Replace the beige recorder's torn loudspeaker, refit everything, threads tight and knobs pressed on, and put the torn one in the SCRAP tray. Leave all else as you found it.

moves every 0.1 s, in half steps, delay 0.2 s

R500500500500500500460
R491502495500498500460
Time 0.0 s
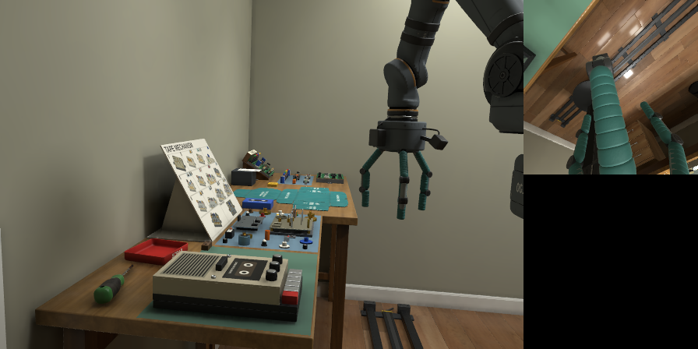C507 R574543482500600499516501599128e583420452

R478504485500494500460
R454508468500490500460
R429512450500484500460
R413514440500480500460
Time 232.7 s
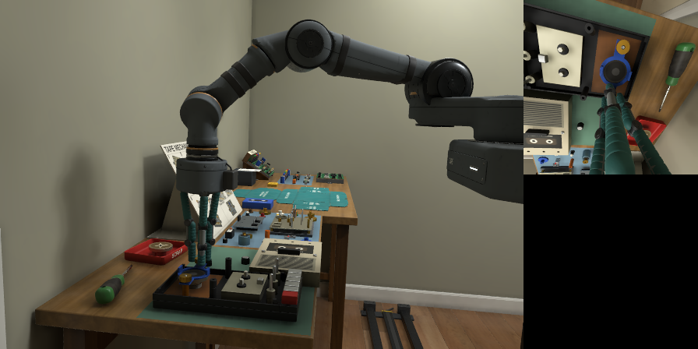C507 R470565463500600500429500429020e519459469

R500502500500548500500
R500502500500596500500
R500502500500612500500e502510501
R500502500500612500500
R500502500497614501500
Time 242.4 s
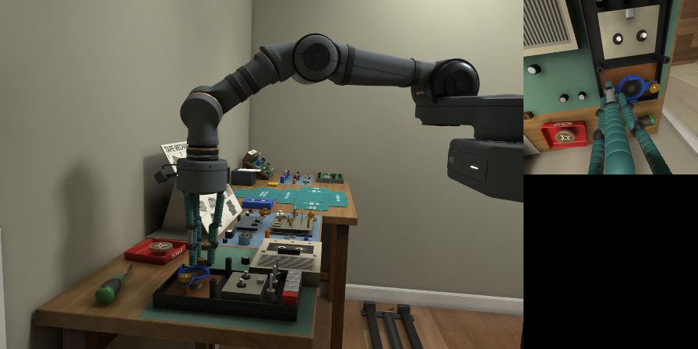C507 R470565463500600500553500415028e522465470

R500500500500386500500
R500500500500386500500e497498501
R500500500502386501500
R502500501502386501500
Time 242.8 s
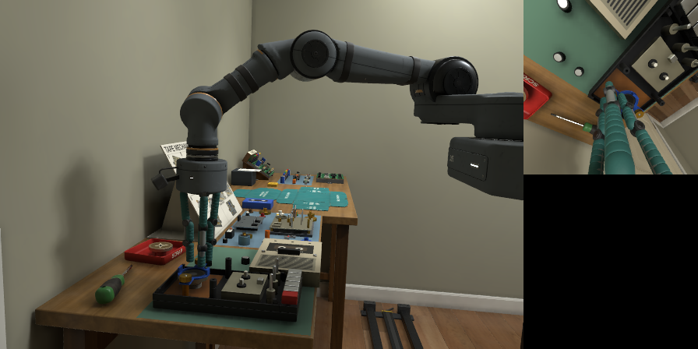C507 R470565463500600500599500484028e521463470

R500500500500386500500
R500500500501388498500
R500500500502388501500e496502499
R500500500502386501500
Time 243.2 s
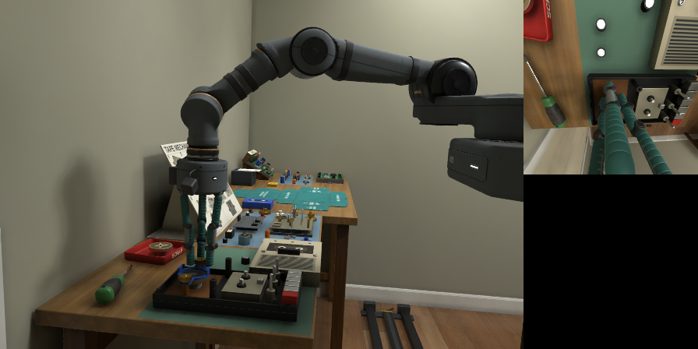C507 R470565463500600500576500565028e521462469

R502500501500386500500
R500500500500386500500
R498500499502386501500
R500500500503388499500e500500496
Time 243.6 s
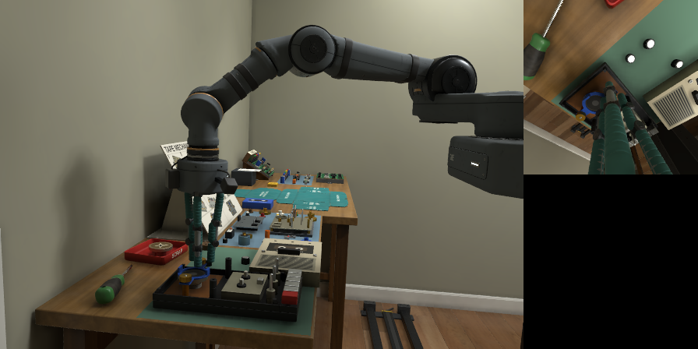C507 R470565463500600500499500600028e520461469

R502500501503388499500
R500500500500386500500
R498498499500386500500
R500500500503386499500
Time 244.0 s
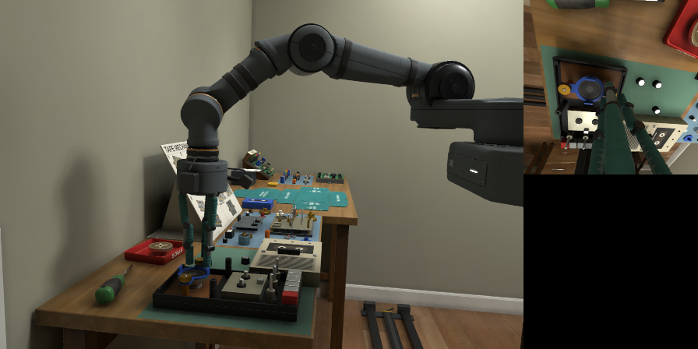C507 R470565463500600500423500564028e520460469

R500500500502386501500
R500500500500386500500e501500503
R499500502501386498500
R500500500502394501484
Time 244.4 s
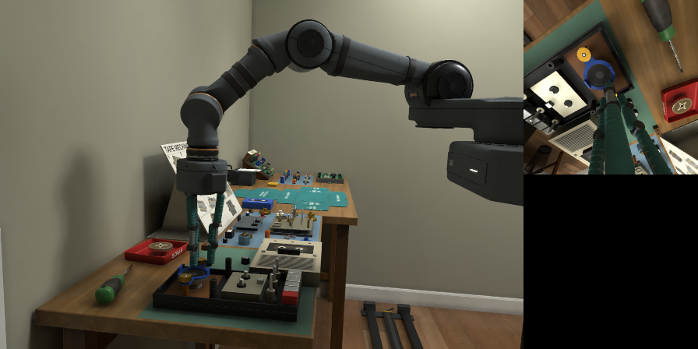C507 R470565463500600500401500483028e519459468

R501502498502434501500
R500500500500486500500
R500500500500546500500
R500500500500592500500
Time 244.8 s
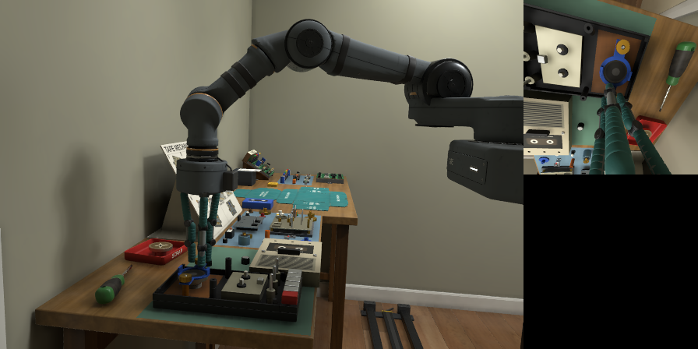C507 R470565463500600500429500429021e518459468

R500500500500612500500e506508502
R500500500498614499500
R500500500497614501500
R500500500497614501490
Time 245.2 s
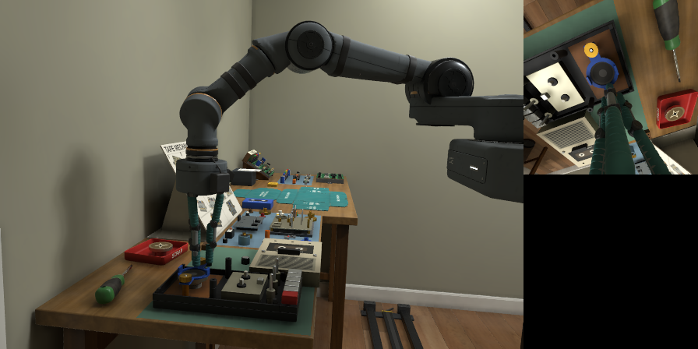C507 R470566463500600500401500490020e519459468

R500500500498614499500
R500500500498614499500e503506503
R500500500499614502500
R500500500499614502500
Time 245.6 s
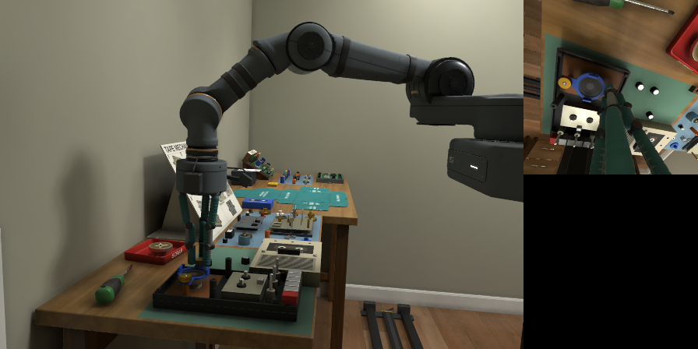C507 R470566463500600500428500569020e519460469

R500500500497612501500
R500500500497612501500e507506505
R500500500497614501500
R500498500498614499500
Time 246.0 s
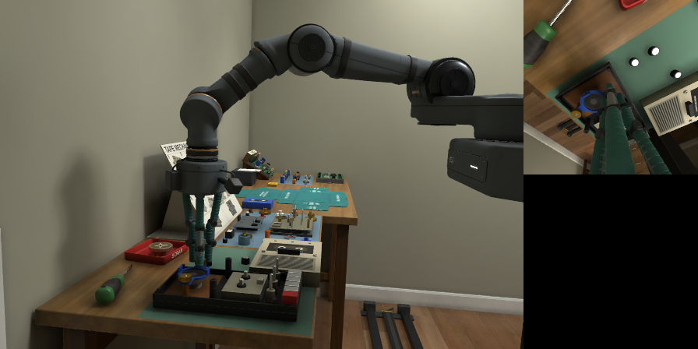C507 R470566463500600500505500600020e519461469

R500498500498614499500e507506505
R500500500499614502500
R500500500499614502500
R500500500498614499500
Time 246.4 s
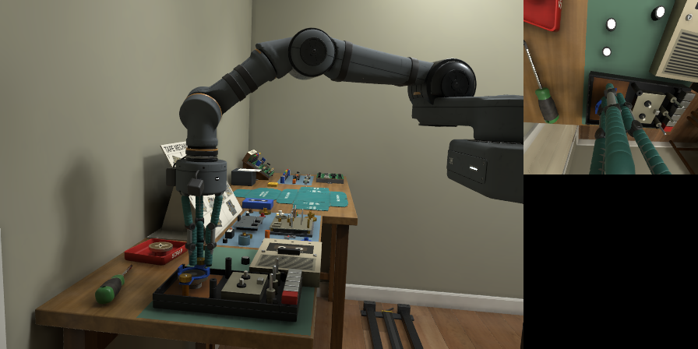C507 R470566463500600500580500560020e520462469

R500498500498614499500
R500498500500614500500e506512502
R500498500500614500500
R500500500499614502500
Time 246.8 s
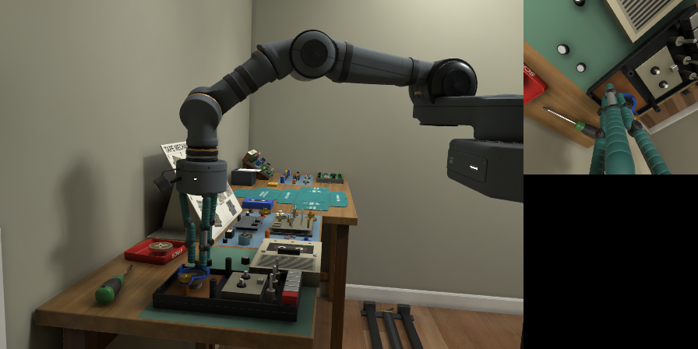C507 R470566463501600500595500468020e521464470

R500500500499614502500
R500500500497606501500
R500498500498566499500
hold
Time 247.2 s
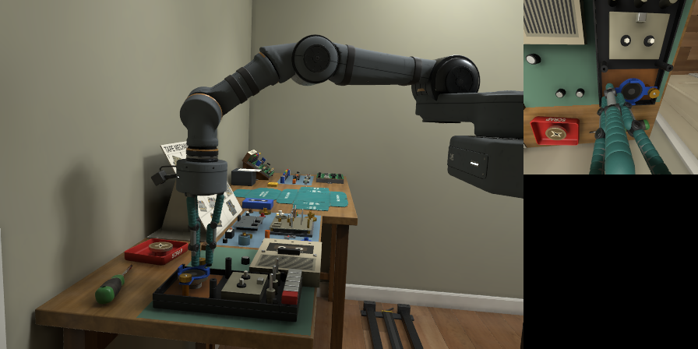C507 R470566463500600500547500412020e522465470

R500498500500502500500
hold
hold
R500498500500500500510
R500498500500492500508
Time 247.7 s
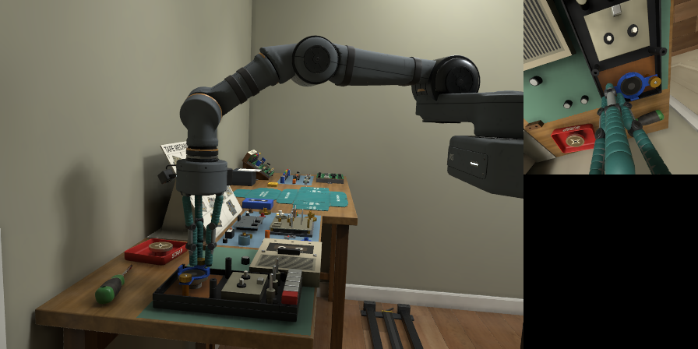C507 R470566463500600500530500404020e522466470

R500500500500452500500
R500502500500410500500
R500500500502390501500
R500500500502386501500
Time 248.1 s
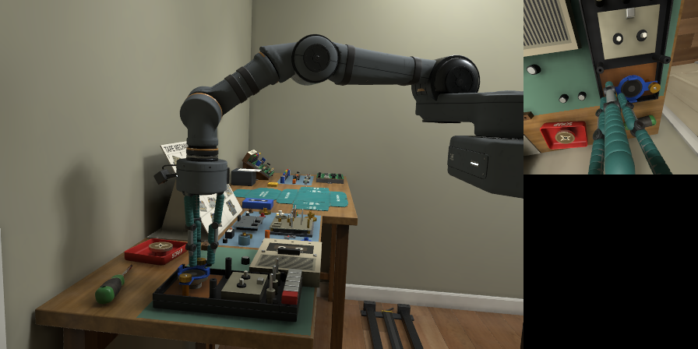C507 R470566463500600500552500415028e522465470

R500500500500386500500e496498500
R500500500500386500500
R500500500502386501500
R500500500502386501500
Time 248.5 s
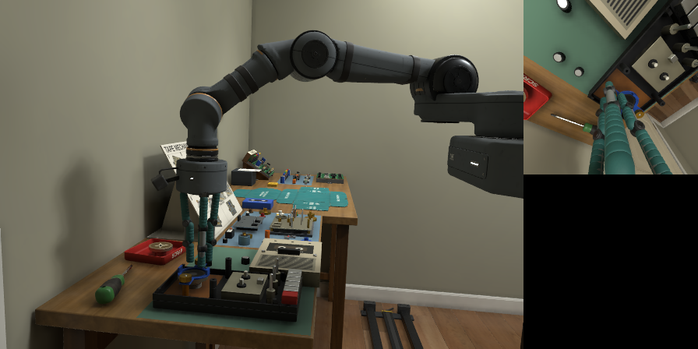C507 R470566463500600500599500484028e521463470

R500500500501386498500
R500500500501388498500e500498500
R501500498500388500500
R500500500500386500500
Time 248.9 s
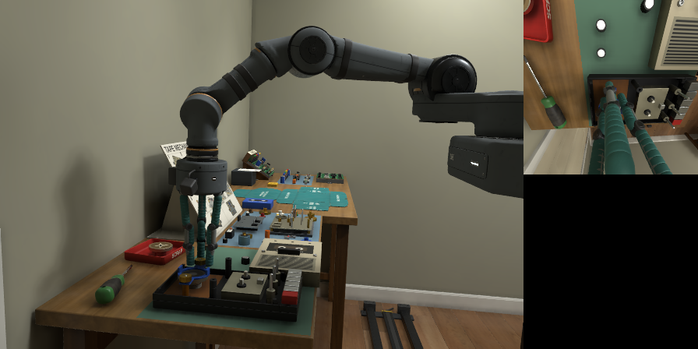C507 R470566463500600500576500565028e520462469

R500500500502386501500
R500500500502386501500
R500500500500386500500e499502502
R500500500501386498500
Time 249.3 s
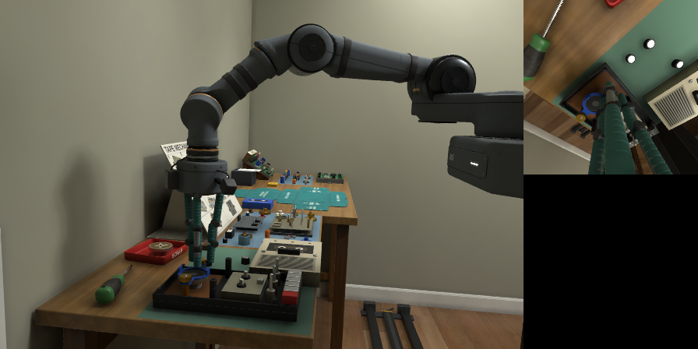C507 R470566463500600500499500600028e520461469

R502500501503386499500
R500500500502386501500
R500500500500388500500
R499500502500388500500
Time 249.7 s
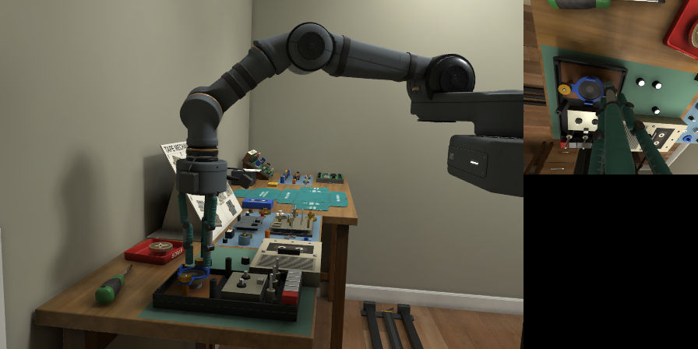C507 R470566463500600500423500564028e519460469

R500500500502386501500e501500498
R500500500502386501500
R500500500503386499500
R498498499501394498484
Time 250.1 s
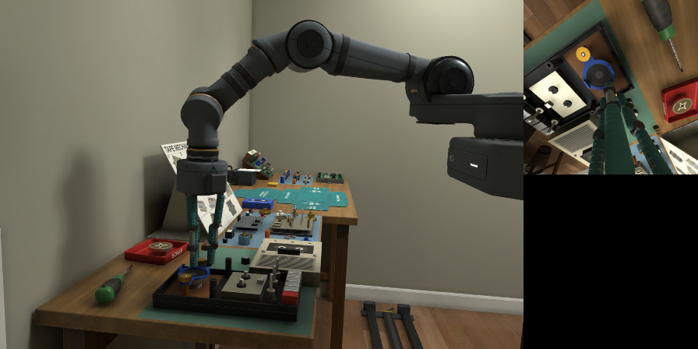C507 R470566463500600500401500483028e519459469

R501500498500434500500
R500500500500486500500
R500500500500546500500
R500500500500592500500e508506503
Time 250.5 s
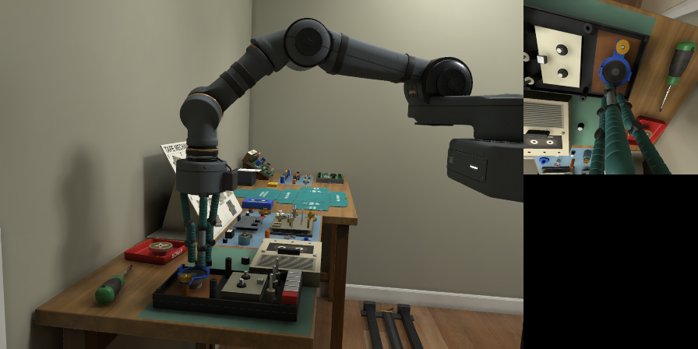C507 R470566463500600500429500430021e518458468

R500500500500610500500
R500500500498614499500
R500500500497614501500
R500500500499614502500
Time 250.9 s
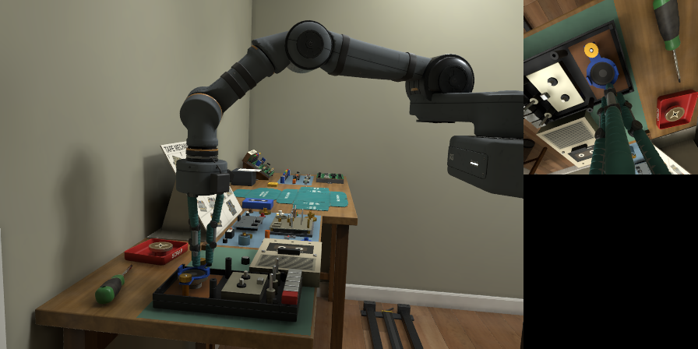C507 R470566463500600500400500500020e518459468

R500500500498614499500e503508503
R500500500498614499500
R500500500498614499500
R500500500497614501500
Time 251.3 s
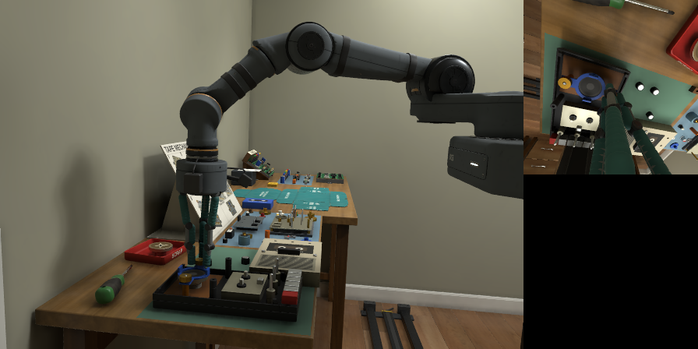C507 R470566463500600500428500569020e519460469

R500500500499614502500e508506503
R500500500500614500500
R500500500498612499500
R500500500497612501500
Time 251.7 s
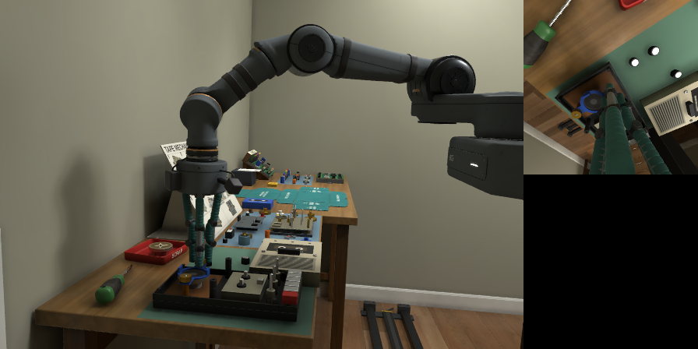C507 R470566463500600500506500600020e519461469

R500500500497614501500
R500500500500614500500e504512501
R500500500500614500500
R500500500499616502500
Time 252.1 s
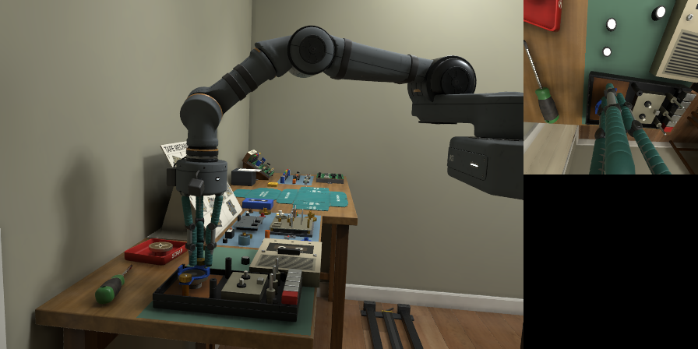C507 R470566463500600500579500561020e520461469

R500500500497616501500
R500500500498616499500
R500500500498616499500
R500500500500616500500
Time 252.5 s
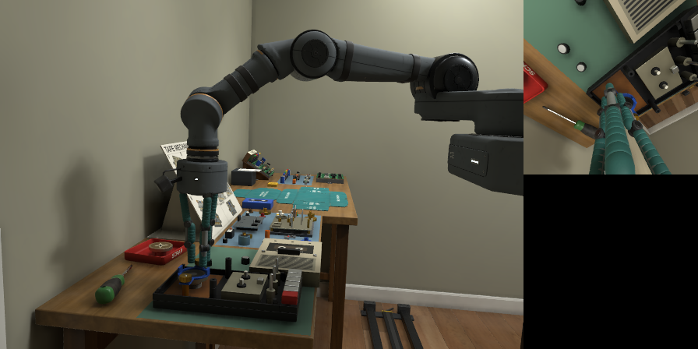C507 R470566463500600500598500480021e521463470

R500500500500618500500
R500500500500610500500
R500500500498568499500e507514505
R500500500500524500500
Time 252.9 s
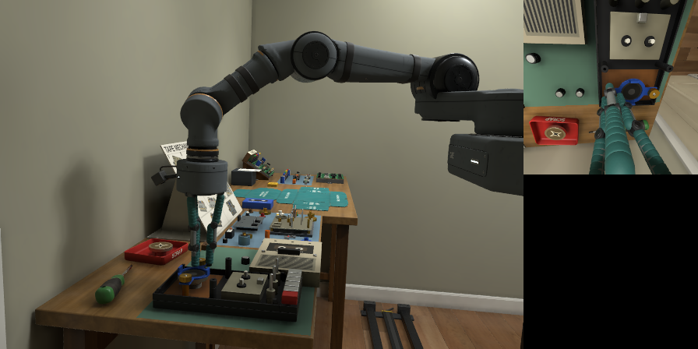C507 R470566463500600500548500412021e521464470

hold
R500500500500502500500
R500500500500502500512
hold
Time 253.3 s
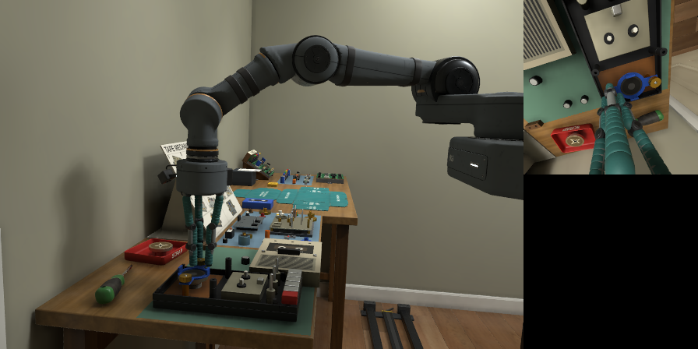C507 R470566463500600500530500405020e522466470

hold
hold
hold
hold
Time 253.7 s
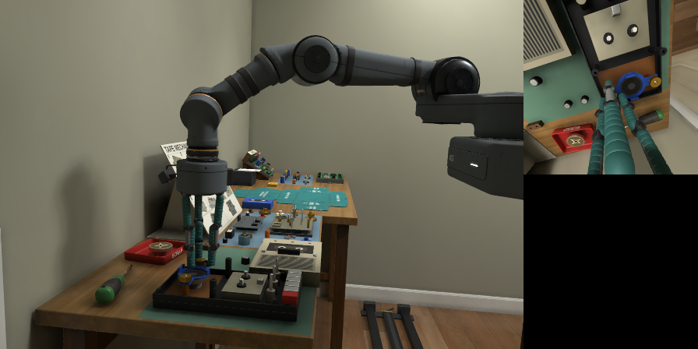C507 R470566463500600500529500404032e522466470

hold
hold
R500502500
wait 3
R500500500500498500496
R500500500500492500500
R500500500500456500500
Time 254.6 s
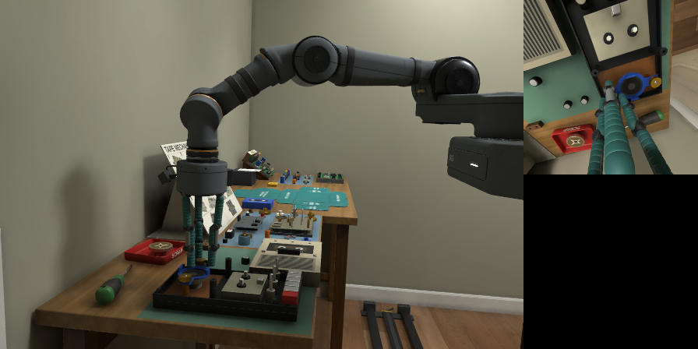C507 R470566463500600500529500404032e522466470

R500500500500416500500
R500500500500398500500
R500500500502396501500
R500500500502396501500
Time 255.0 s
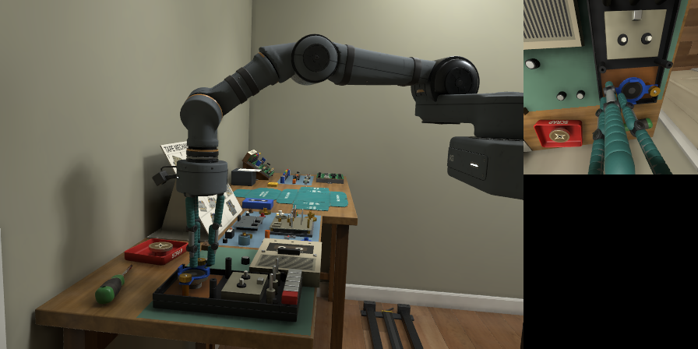C507 R470566463500600500559500419028e521465470

R498500499500394500500e496500500
R500500500500396500500
R499500502500396500500
R502502501503394499500
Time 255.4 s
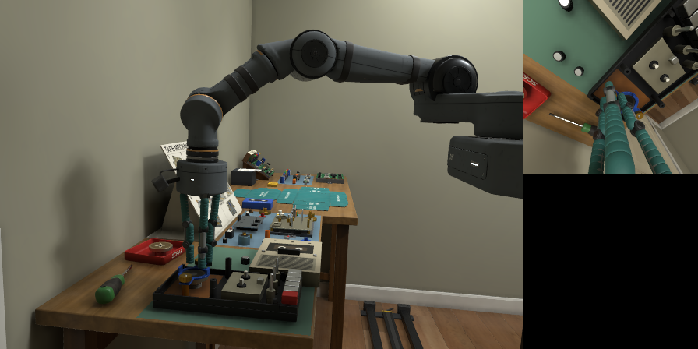C507 R470566463500600500599500486028e521463470

R498500499502402501484
R501500498500440500500
R500498500500486500500e502506501
R500498500500542500500
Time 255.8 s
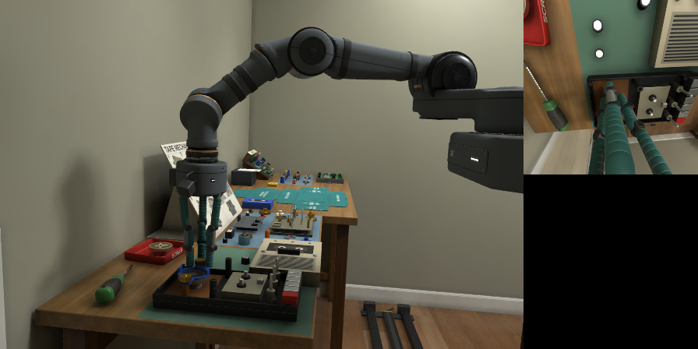C507 R470566463500600500580500560028e520462469

R500500500498586499500
R500500500497604501500
R500500500499606502500
R500500500500606500500
